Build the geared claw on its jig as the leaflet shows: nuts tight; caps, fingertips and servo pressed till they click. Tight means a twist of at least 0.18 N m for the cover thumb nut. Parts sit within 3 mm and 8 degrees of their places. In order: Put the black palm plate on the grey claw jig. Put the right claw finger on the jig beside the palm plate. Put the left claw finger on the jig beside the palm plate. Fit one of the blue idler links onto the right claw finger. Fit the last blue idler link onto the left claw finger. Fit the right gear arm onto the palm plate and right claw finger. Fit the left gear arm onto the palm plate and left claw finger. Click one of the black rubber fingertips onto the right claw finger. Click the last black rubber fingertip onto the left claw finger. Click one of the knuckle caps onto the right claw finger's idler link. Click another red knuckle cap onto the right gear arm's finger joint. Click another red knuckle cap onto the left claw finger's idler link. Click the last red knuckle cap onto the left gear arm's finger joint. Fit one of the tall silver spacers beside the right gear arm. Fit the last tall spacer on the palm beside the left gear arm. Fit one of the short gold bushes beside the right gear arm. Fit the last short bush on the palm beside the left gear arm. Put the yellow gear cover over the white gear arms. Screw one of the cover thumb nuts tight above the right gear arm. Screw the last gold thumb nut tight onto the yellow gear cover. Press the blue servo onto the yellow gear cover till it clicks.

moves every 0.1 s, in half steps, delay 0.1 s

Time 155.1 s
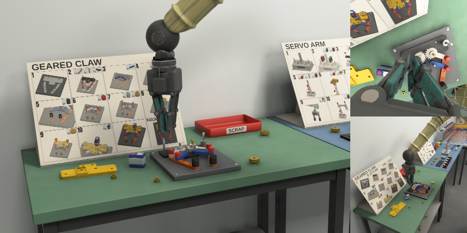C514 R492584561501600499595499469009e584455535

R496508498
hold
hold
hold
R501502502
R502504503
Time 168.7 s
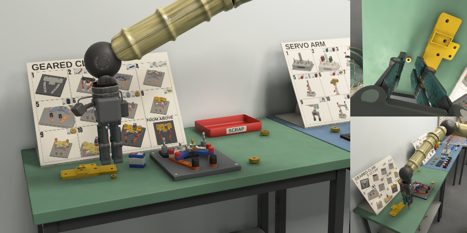C514 R459594529502600499473501596022e568488536

R497510499
hold
hold
hold
R500514500
R500530500
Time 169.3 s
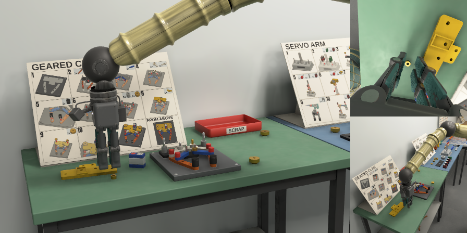C514 R458596529501600500473501596022e567489535

R500534500
R500526500
R500516500
R500512500
hold
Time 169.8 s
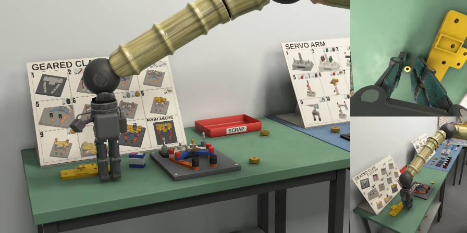C514 R458603529501600500473501596022e566493535

hold
R502498499501500502478
hold
hold
hold
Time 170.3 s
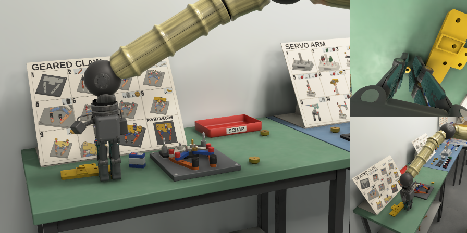C514 R459604529501600500473500596013e566493535

hold
hold
R500486500
R503470501e508486509
R516456509
R535452520
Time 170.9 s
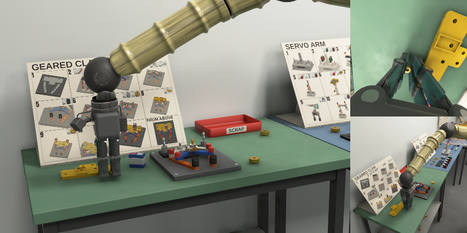C514 R459601529501600500473500596013e567491536

R561452533
R583454543
R595462551e581440561
R603470555e586448562
R604482557e585454558
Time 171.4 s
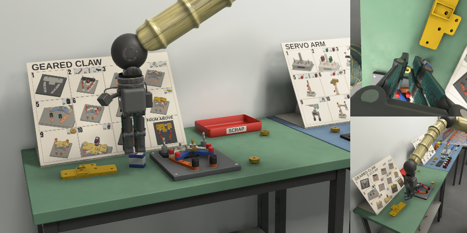C514 R476589539500600501473499596013e582474548

R600488555e581462551
R586502545e565478543
R568512536
R543520524
R523520513
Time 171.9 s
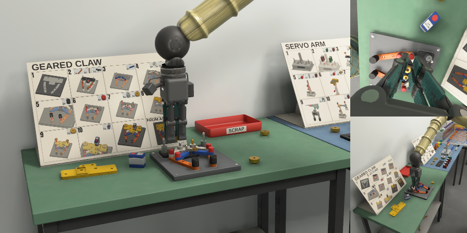C514 R501587552500600500473500596013e602466560

R511516505
R503508501
R500504500
hold
hold
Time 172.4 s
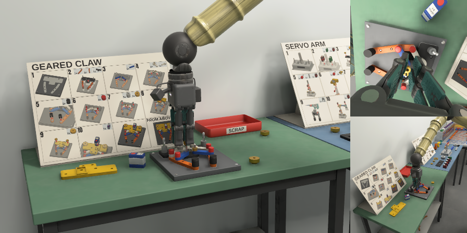C514 R504591554501600500473500596013e603466562

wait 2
R500502500
R500506500
R500508500
R499510498
R499510498
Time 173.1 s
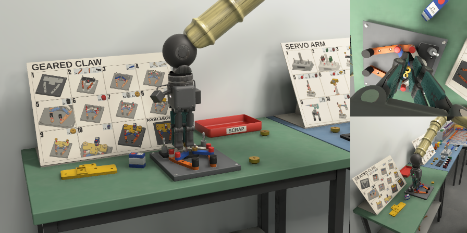C514 R504592554501600500473500596013e603467562

R502510499
R502510499
R500510500
R500510500
R500510500
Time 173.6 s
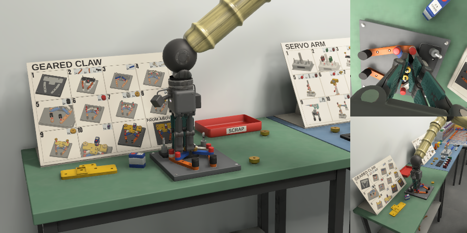C514 R504595554501600500473500596013e602468562

R500508500
R499506498
hold
R500500500
hold
hold
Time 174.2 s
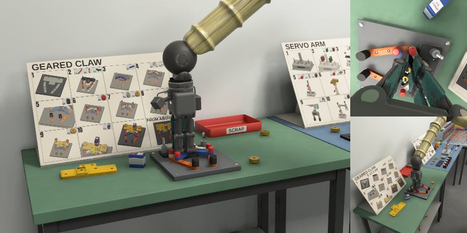C514 R504596554501600500473500596013e601469562

hold
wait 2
R499500498500500500510
R499500498500502500505
hold
hold
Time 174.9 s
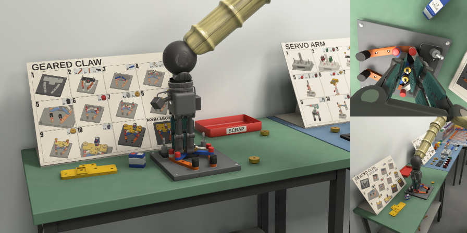C514 R504596554501600500474500597018e601469562

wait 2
R502480499
R502460499
R500444500
R496442498500500500540
R475454495499500498540e497490492
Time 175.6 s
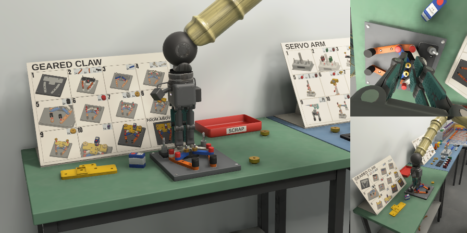C514 R504589553500600500474500597018e604464561

R453472491499500498540e474510486
R426490487500500500540e447526476
R407502484500500500529e429540466
R394508480e417552457
R390516481e414562452
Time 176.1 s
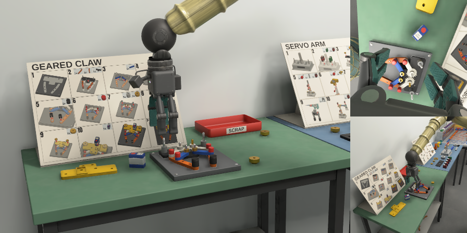C514 R486582551501600499474501597092e590471553

R389522479e412570446
R389526479e412576439
R394530480e417584435
R401534483e419592432
R418534486e436588437
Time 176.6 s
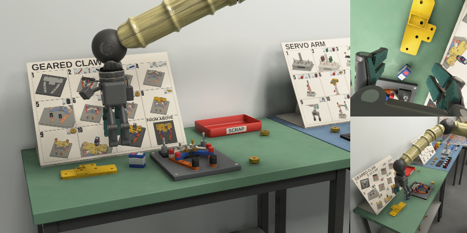C514 R459588546502600499474502597092e571488540

R436534488502502503500
R457530493
R474524498
R488516501
R497510499
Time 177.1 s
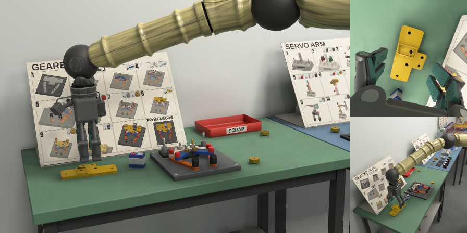C514 R443596543501600499475501597092e558508526

hold
hold
hold
R498516501
R497530499
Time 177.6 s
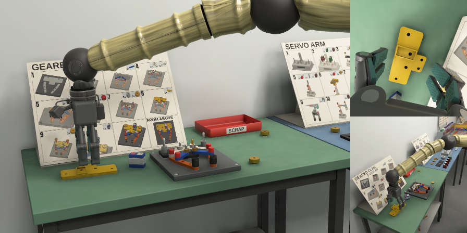C514 R443597543501600500475501597092e558509526

R497536499
R498526501
R502518499
R500510500
R500504500
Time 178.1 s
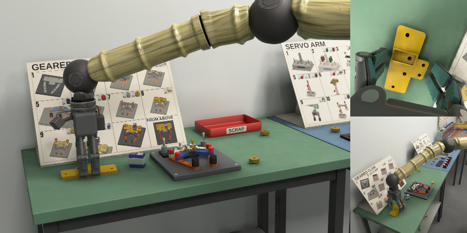C514 R443605543501600500475501597092e556515524

hold
hold
R500500500502500499460
R499500498502500499460
R499500498500500500460
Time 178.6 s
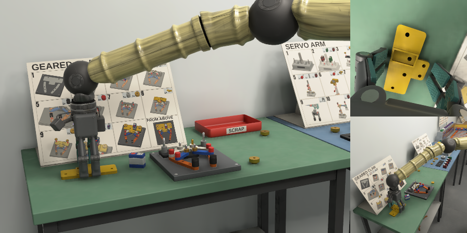C514 R443605544501600500475500597088e556515524

R502504499500500500460
R500502500500500500490
R500502500500500500490
R500502500500500500490
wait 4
R500488500
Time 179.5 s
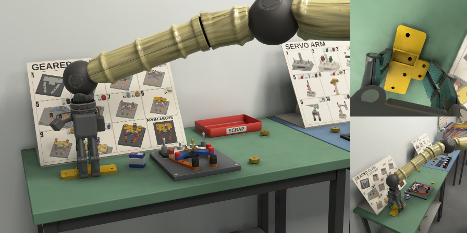C514 R443605543501600500475500597075e556515524

R500472500
R500458500
R503454498500502500500
R510458500500520500500
R519464506499542498500
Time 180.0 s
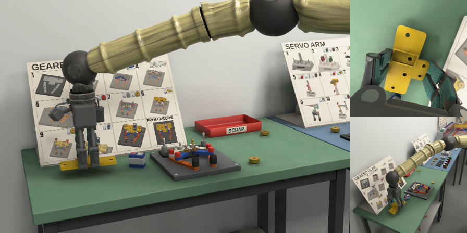C514 R443598543501600500476500597075e557509525

R535466512497560499500e530444537
R548468513498572501500e541430550
R559470515500580500500
R565474517499584498500
R566478518499584498500
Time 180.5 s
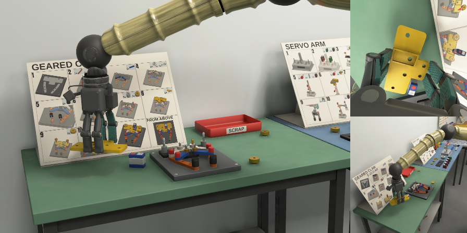C514 R453589546500600500533500594075e566491534

R565480521499586498500
R567482520499586498500e539432515
R566484518499586498500e538436510
R567488520499586498500e536436502
R568490522499586498500e533436495
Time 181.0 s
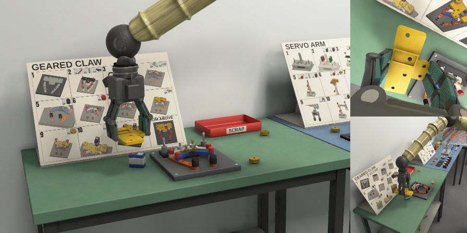C514 R471585551500600500591500540075e577471539

R568490519500586500500e529438490
R567492517501586497500e526442485
R567496520501586497500e521448481
R567500520500584500500
R566504518500582500500
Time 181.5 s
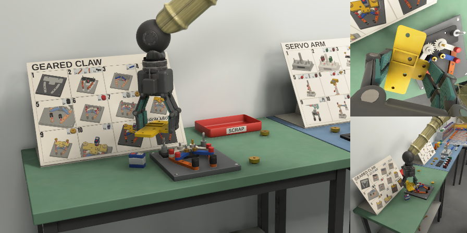C514 R490583557501600500592499460075e584454536

R561506519499578498500
R551510514499568498500e503476479
R538514510502556499500e499484481
R523516506502538499500e494494485
R512516504500524500500
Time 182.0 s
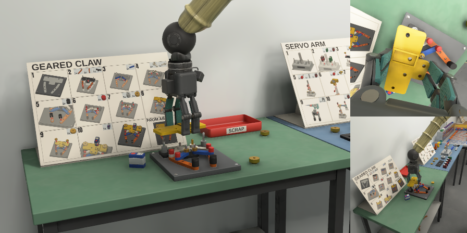C514 R505585561501600500546499411075e587445530

R504512502500514500500
R503508501
hold
hold
hold
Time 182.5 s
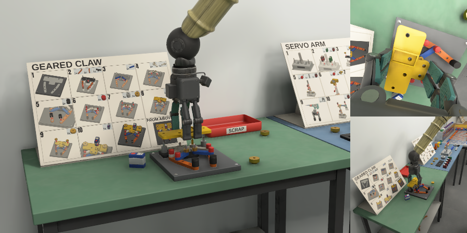C514 R507588562501600500534500406075e585446528

R500500500
R500502500
R500506500
R500508500
R500508500
R499508498
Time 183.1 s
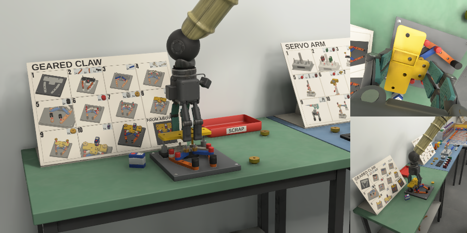C514 R507590562501600500534499406075e585447528

R499508498
R500508500
R500508500
R500510500
R500510500
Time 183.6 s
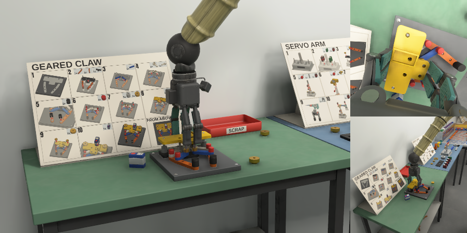C514 R507592562501600500535499406075e584448529

R500508500
R501508497
R501510497
R500510500
R500510500
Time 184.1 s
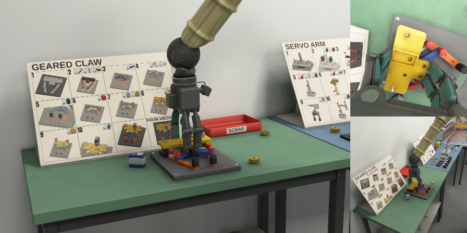C514 R507595562501600500534500406075e583450529

R500506500
hold
hold
R500500500
hold
hold
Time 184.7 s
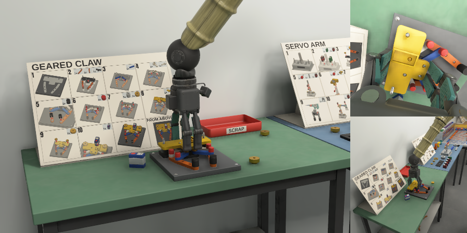C514 R507596562501600500534500406075e582450529

hold
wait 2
R502500499500500500510
hold
R500500500
hold
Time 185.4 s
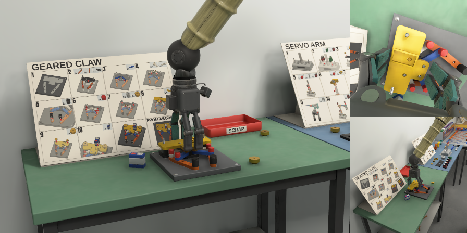C514 R507596562501600500535500406086e582450529

hold
hold
R500482500
R500462500
R499448498
R503446498500496500460
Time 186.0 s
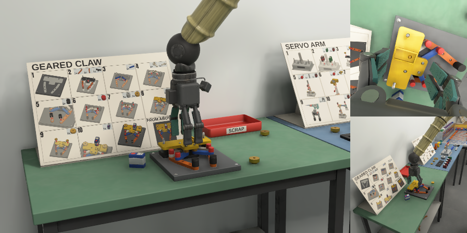C514 R507590562501600500534500406086e584448528

R514460495500480500460
R528474491500462500460e537476518
R544488487499446498473e546478532
R558496485499434498500e553478539
R564502480500426500500e558480543
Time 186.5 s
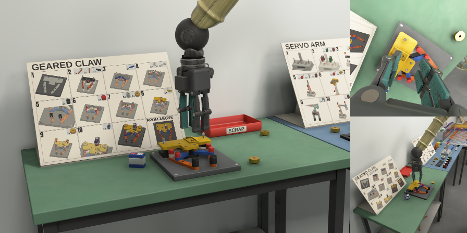C514 R514582560501600500563499422041e592440530

R567508478500422500500e559484544
R567512478500420500500e558490545
R567514478499420498500e558496545
R567518478499422498500e555502545
R567520481499422498500e552506544
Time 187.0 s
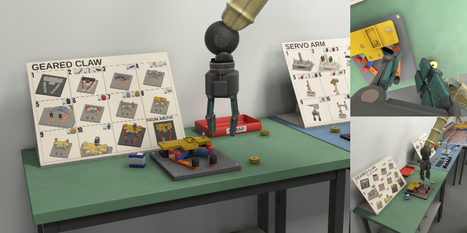C514 R532585554500600500599500486041e608436542

R562522482499424498500e548508542
R558524482500428500500e541512540
R549526483500436500500e533514534
R537524487499450498500e521516527
R523522491499464498500e512516521
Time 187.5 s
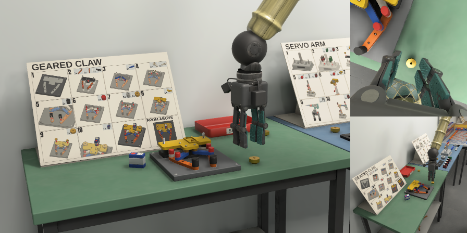C514 R548592549500600500586500551041e620438553

R512518497500476500500e505514514
R504512499500488500500e498510508
R502506499e497506502
R499502498e497502499
Re498502501
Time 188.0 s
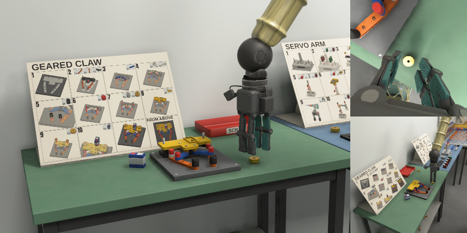C514 R550596548501600500577500564041e621441556

hold
hold
R500512500
R500524500
R500528500
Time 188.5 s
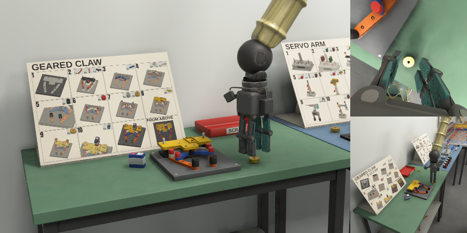C514 R550597548501600500577500563041e621442556

R500526500
R500518500
R500510500
R500504500
hold
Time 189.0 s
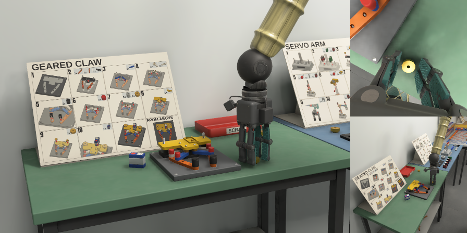C514 R550603548501600500577500563041e617445556

R500500500502500499460
Re502504503
R499500498500500500500
hold
hold
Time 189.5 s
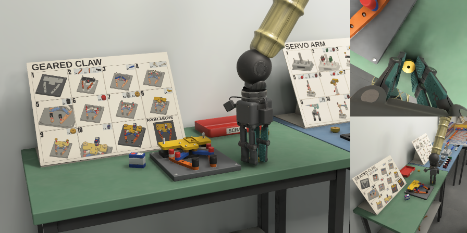C514 R550603548501600500577499563024e617445557

hold
hold
R502486499
R500472500500496500500
R497466502500478500500
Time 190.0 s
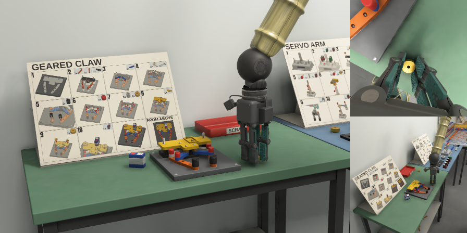C514 R550601548501600500577499564024e617445557

R493470505500458500500
R487474509500442500500
R479472515500430500500e540528541
R474470518500420500500e540536545
R471472522500416500500e534536540
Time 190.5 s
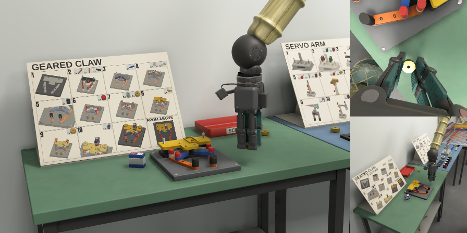C514 R547593551501600500537500593024e627446563

R470476523500414500500e524538535
R467476523500414500500e519538531
R466478521500414500500e514538527
R467480523500414500500e510538525
R465482524500414500500e506536523
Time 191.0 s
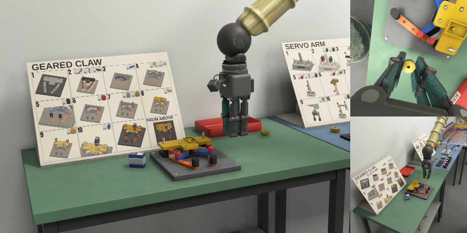C514 R538586557501600500457501590024e633457572

R465484524500414500500e501534519
R465488524500414500500e497536517
R464488525501414502500e496536515
R462490526499414503500e492534513
R464492525498414501500e489534512
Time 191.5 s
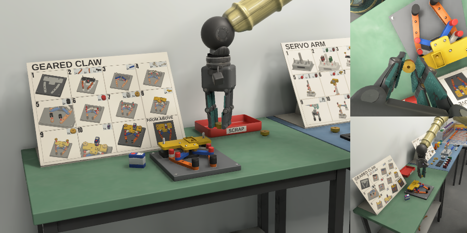C514 R528582564501600500405501530024e633467577

R464496525500416500500e485536510
R465502524501422502500e484536508
R472508519501432502500e485532506
R480512514501444502500e489526505
R490514507500460500500
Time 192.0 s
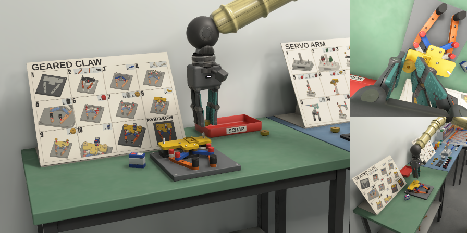C514 R520583571501600500408501460024e629476580

R494510502500474500500
R498508501501486502500
R500506500
hold
hold
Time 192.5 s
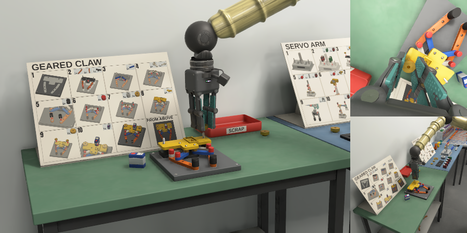C514 R519586571501600500417500445024e628480580

hold
R502502499
R501506497
R501508497
R499508498
R500508500
